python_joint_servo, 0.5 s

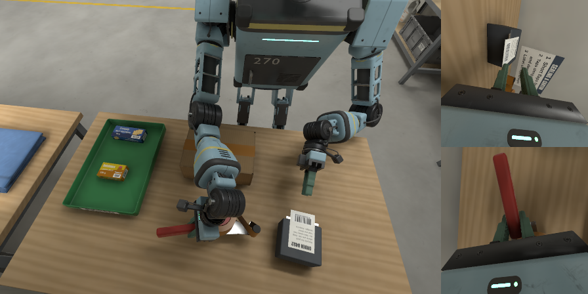R joints 81 3 -29 50 -7 -99 -89, 680 -265 846, 18 -50 -85, -97 -24 -7, 22. L joints 45 25 -49 119 -20 -61 -39, 543 89 885, 93 -19 -32, 31 -9 95, 26. Torso joints 423. Base. Camera 798 -156 1520, -53 -6 -84, -9 100 -1
right.servo_j([1.412, 0.053, -0.505, 0.878, -0.114, -1.734, -1.547])
right.gripper.move(0.022)
left.servo_j([0.778, 0.442, -0.855, 2.082, -0.343, -1.060, -0.679])
left.gripper.move(0.026)
torso.move(0.423)
base.move(0.000, 0.000, 0.000)

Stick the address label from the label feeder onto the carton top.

right.servo_j([1.478, 0.003, -0.468, 0.515, -0.084, -1.540, -1.498])
right.gripper.move(0.000)
left.servo_j([0.777, 0.423, -0.850, 2.082, -0.337, -1.100, -0.676])
